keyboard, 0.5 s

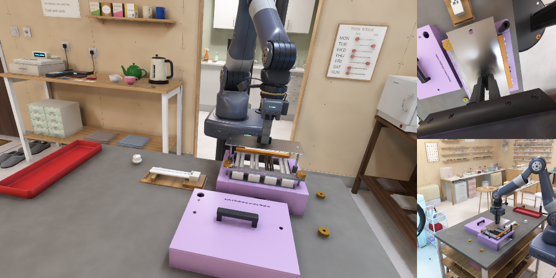R 178 251 621, 0 100 0, 18 0 98, 11. Base. Camera 1290, 2 39 92, 100 -6 0

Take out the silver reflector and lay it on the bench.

> a96 r6 s27 x11
